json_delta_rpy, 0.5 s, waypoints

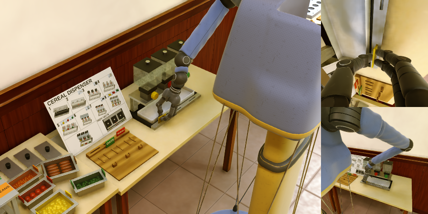R 597 -68 52, 23 25 -94, -97 2 -24, 2, tips 0 -14 177, 15 12 178, -15 10 178. Base. Camera -559 1402 1522, 50 -62 -60, -78 -63 1

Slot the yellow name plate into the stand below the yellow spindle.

{"arm": {"position": {"x": -1.0, "y": 0.2, "z": 4.7}, "rotation": {"roll": 0.0, "pitch": -0.1, "yaw": 0.1}, "grip": 0.07, "thumb": {"thumb_x": 0.0, "thumb_y": -2.5, "thumb_z": -0.5}, "index": {"index_x": 0.0, "index_y": 4.5, "index_z": -0.2}, "middle": {"middle_x": 0.0, "middle_y": 6.1, "middle_z": -0.3}}}
